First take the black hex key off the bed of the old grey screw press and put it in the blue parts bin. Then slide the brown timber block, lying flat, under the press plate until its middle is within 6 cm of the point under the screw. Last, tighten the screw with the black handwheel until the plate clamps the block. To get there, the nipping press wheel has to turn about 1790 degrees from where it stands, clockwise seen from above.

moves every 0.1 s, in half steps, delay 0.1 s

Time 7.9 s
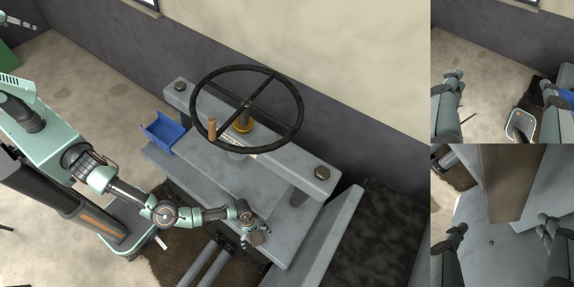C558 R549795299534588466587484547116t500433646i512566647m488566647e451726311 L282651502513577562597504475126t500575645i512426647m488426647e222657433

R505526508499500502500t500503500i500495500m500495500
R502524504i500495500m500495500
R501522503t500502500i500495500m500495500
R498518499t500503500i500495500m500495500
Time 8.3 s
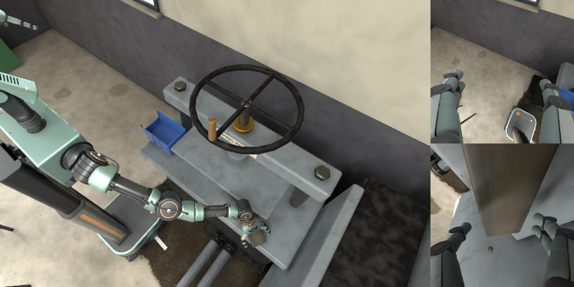C558 R550801301533588466587485546105t500437646i512560646m488560646e453728320 L282651503513577562597504475126t500575645i512426647m488426647e222657433

R498516499t500503500i500495500m500495500
R500510500t500504500i500495500m500495500
R501502503t500504500i500495500m500495500
R502498501t500504500i500494500m500494500
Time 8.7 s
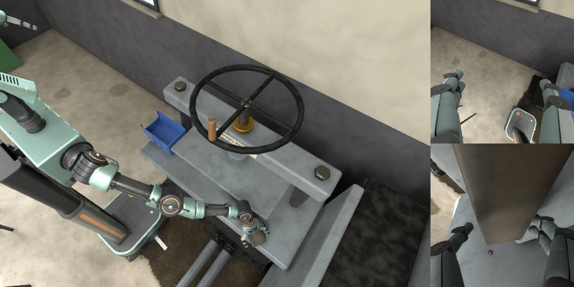C558 R550804301533588466587485547096t500441646i512554646m488554646e455728324 L282651502513577562597504475126t500575645i512426647m488426647e222657433

R503496499t500504500i500494500m500494500
R500498500t500504500i500494500m500494500
Rt500504500i500495500m500495500
Rt500504500i500495500m500495500
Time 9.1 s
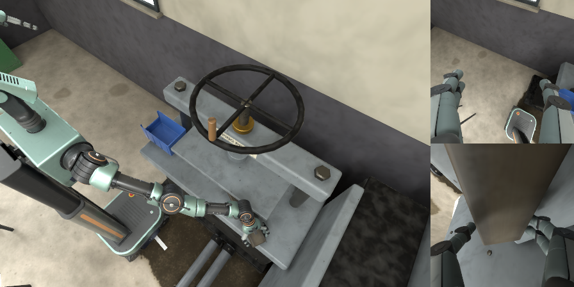C558 R551804301534588466587485547085t500446646i512547646m488547646e456727326 L282651502513577562597504475126t500575645i512426647m488426647e222657433

Rt500504500i500495500m500495500
Rt500505500i500495500m500495500
Rt500505500i500495500m500495500
Rt500505500i500495500m500495500
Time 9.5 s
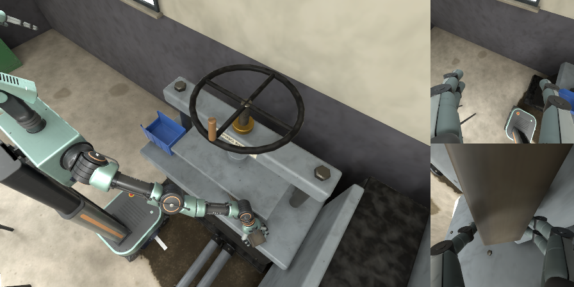C558 R551804301534588466587485547074t500451646i512542646m488542646e456727326 L282651502513577562597504475126t500575645i512426647m488426647e222657433

Rt500504500i500495500m500495500
Rt500504500i500501500m500495500
Rt500503500i500498500m500498500
Rt500509499i500493499m500494499
R487496502501504498500t500515499i500488499m500489499
R474496508501508498500t500516499i500487499m500488499
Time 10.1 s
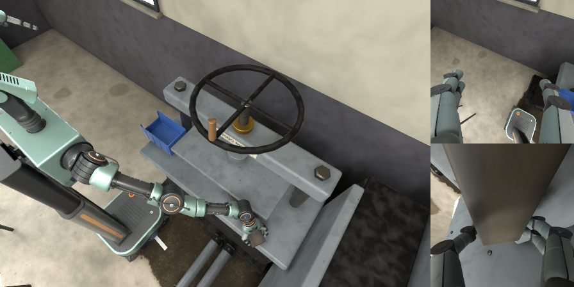C558 R551804301534588466587485546068t500454645i512539646m488539646e456727326 L282651502513577562597504475126t500575645i512426647m488426647e222657433

R456496516500510500500t500517498i500486498m500486498
R443496522502514501500
R433496528502518501500
R426496531501520498500
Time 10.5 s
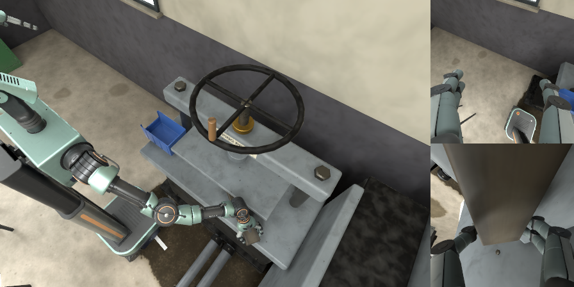C558 R543804304531588463591485539066t500455645i512539647m488538647e449731313 L282651502513577562597504475126t500575645i512426647m488426647e222657433

R422496533501520498500
R423496536502520501500
R426498535502520501500
R426498535500520500500
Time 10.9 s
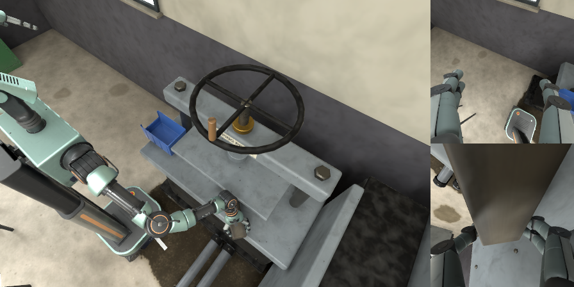C558 R527804310525588460595484526066t500455645i512539647m488538647e444728302 L282651502513577562597504475126t500575645i512426647m488426647e222657433

R426496535500522500500
R429496537502522501500
R431498538500520500500
R431498538500520500500
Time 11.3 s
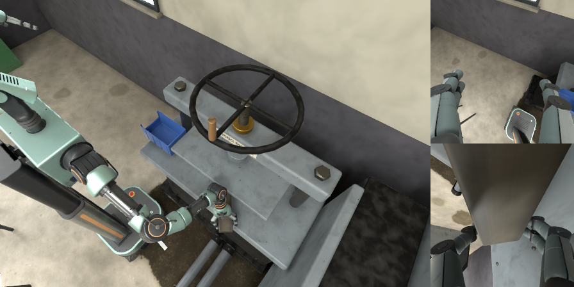C558 R512804318518588456598484510066t500455645i512539647m488538647e442725297 L282651502513577562597504475126t500575645i512426647m488426647e222657433

R432496541500520500500
R431498543500520500500
R432498544500520500500
R433498542500520500500
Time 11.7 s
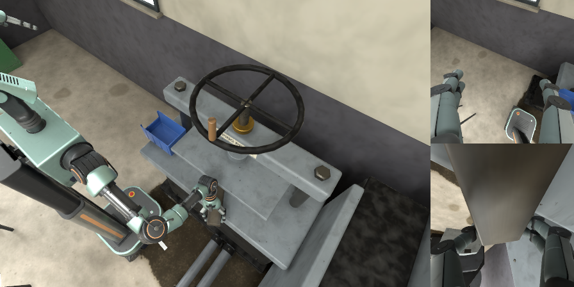C558 R497804326512588454599484495066t500455645i512539647m488538647e440729297 L282651502513577562597504475126t500575645i512426647m488426647e222657433

R440498539500518500500
R449498535500516500500
R460498528500512500500
R470496519500508500500
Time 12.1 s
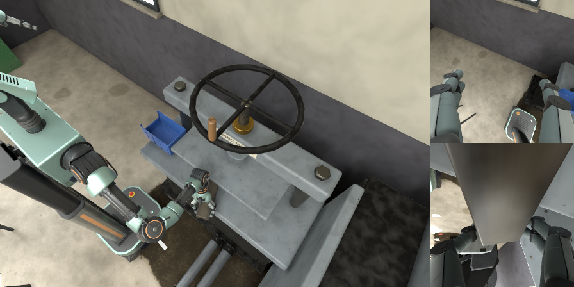C558 R485804334505588452597484481066t500455645i512539647m488538647e436736299 L282651502513577562597504475126t500575645i512426647m488426647e222657433

hold
R496498502
hold
hold
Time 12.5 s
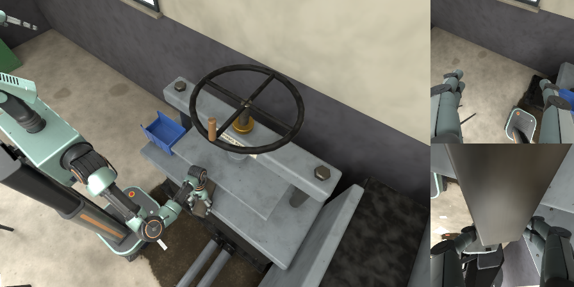C558 R481804337503588452596484477066t500455645i512539647m488538647e435739301 L282651502513577562597504475126t500575645i512426647m488426647e222657433

R497496501t500513499i500489499m500490499
Rt500504500i500496500m500497500
R498494499t500499500i500501500m500501500
R498492499t500498500i500502500m500502500
Rt500497500i500503500m500503500
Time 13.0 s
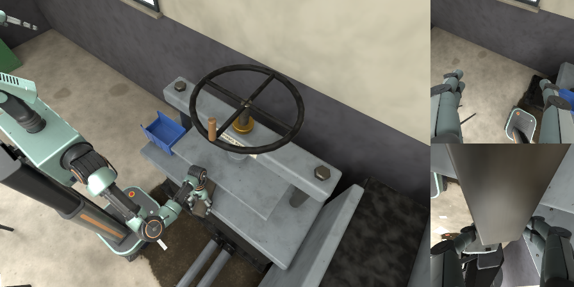C558 R481804337503588452596484478069t500454645i512540647m488539647e435739300 L282651502513577562597504475126t500575645i512426647m488426647e222657433

Rt500496500i500504500m500504500
Rt500489500i500514500m500514500
Rt500483500i500521500m500521500
hold
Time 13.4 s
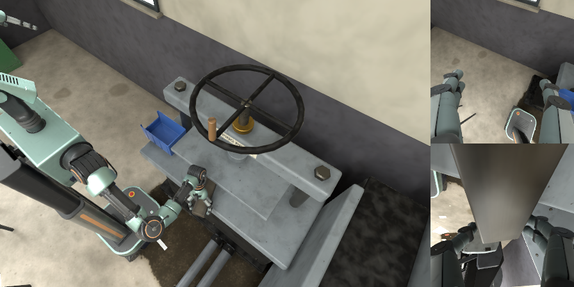C558 R481803337503588452596484478079t500449645i512545647m488544647e435738300 L282651502513577562597504475126t500575645i512426647m488426647e222657433

Rt500492500m500511499
hold
hold
Rt500501500
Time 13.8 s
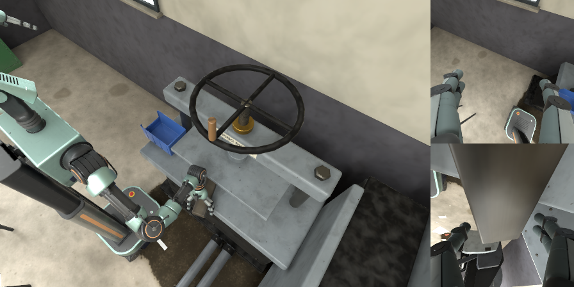C558 R481803337503588452596484478110t500435646i512563647m488562647e435738300 L282651502513577562597504475126t500575645i512426647m488426647e222657433

R501500498
hold
hold
R498494499 L498494499
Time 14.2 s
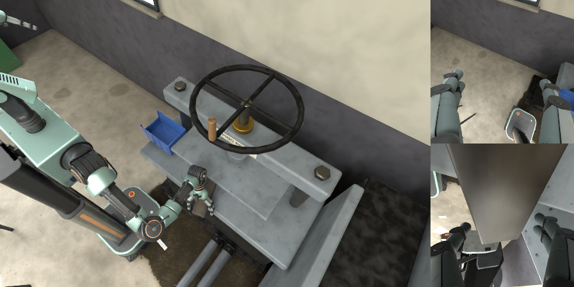C558 R481803337503588452596484478109t500436646i512563647m488563646e435738300 L282651502513577562597504475126t500575645i512426647m488426647e222657433

R498482499e501480498 L498482499e501482498
R498466499e501464498 L499466497e500466500
R498452499e502452497 L499450497e501452494
R498448499e505448496 L498446499e504444489
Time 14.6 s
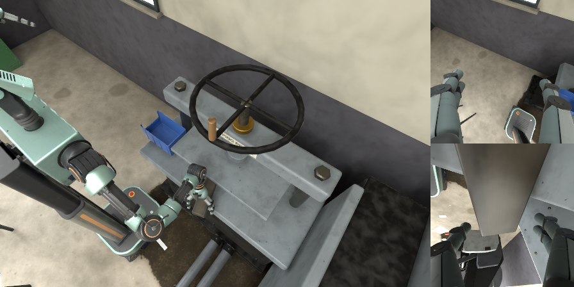C558 R481799337504588452596484478109t500436646i512563647m488563646e435734300 L282647503513577562597504475126t500575645i512426647m488426647e223652433

R498452499e504452498 L498452499e503452495
R498454499e503454499 L498454499e501456498
R498458499e500458500 L498458499e499460502
R500460500e499460502 L498462499e497464505
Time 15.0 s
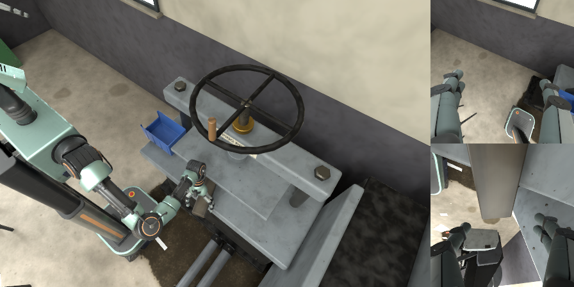C558 R481788337503588452596484478109t500436646i512563647m488563646e436724299 L282636502513577562597504475126t500575645i512426647m488426647e223642431

R500472500e492472505 L498472499e493480519
hold
R497498501 L498498499
hold
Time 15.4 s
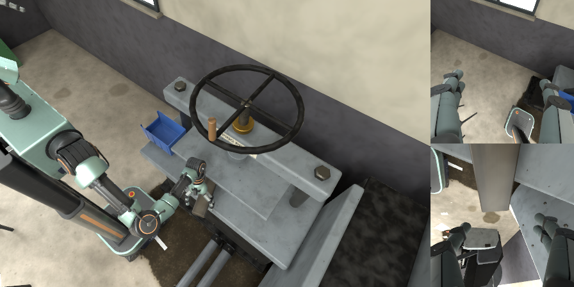C558 R481784337503588452596484478109t500436646i512563647m488563646e435718300 L282631503513577562597504475126t500575645i512426647m488426647e222637434

hold
hold
R487528471508494495500
R473556447515488490500
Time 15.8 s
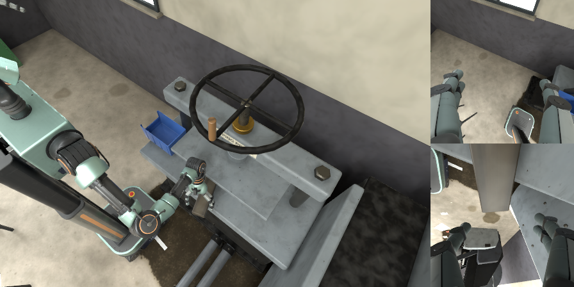C558 R481784337504588453596484478109t500436646i512563647m488563646e435719300 L282631502513577562597504475126t500575645i512426647m488426647e222637433

R476566439520488486500
R491562448523490485500
R501558459525492485500
R508554470530494485500
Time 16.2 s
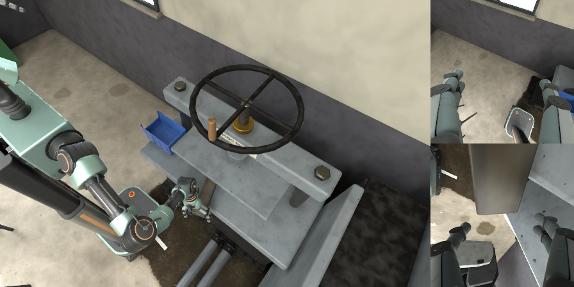C558 R477798325517593466596477484109t500436646i512563647m488563646e436701288 L281631502513577562597504475126t500575645i512426647m488426647e222637433

R512554477535496484500
R513548482539496486500
R512542484542496488500
R513532489544494489500
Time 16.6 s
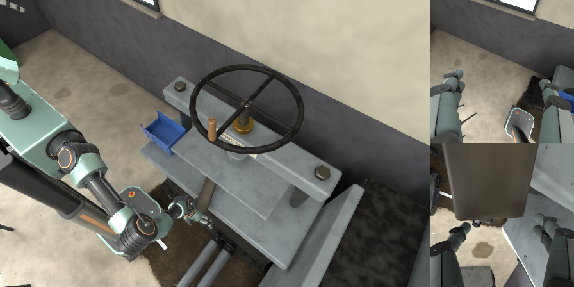C558 R480809321528596491594471480109t500436646i512563647m488563646e439690286 L282631503513577562597504475126t500575645i512426647m488426647e222637433

R509524493547494491500
R504514498548494494500
R501504498540498496500
R498498499527498497500
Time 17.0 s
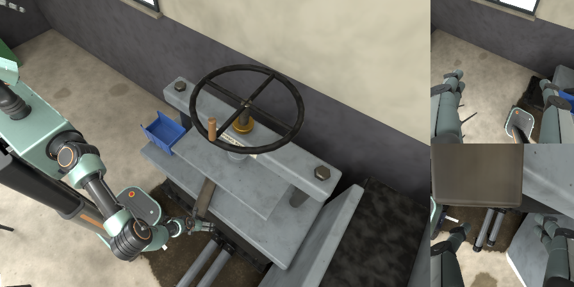C558 R482814320533592523593473474109t500436646i512563647m488563646e435689283 L282631502513577562597504475126t500575645i512426647m488426647e223637433

R497498501
R496498502504500500500
hold
hold
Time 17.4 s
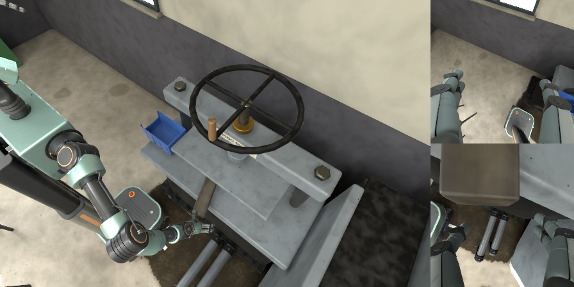C558 R482813320533589531593475472109t500436646i512563647m488563646e433691281 L282631502513577562597504475126t500575645i512426647m488426647e222637434

hold
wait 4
R501498503
hold
hold
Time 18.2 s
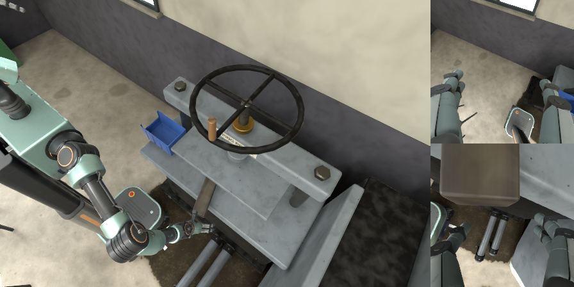C558 R482813320533589531593475472109t500436646i512563647m488563646e433691281 L282631502513577562597504475126t500575645i512426647m488426647e222637434

R498498499503500499500
R496496500514498499500
R496492500526498499500
R496490500533500499500
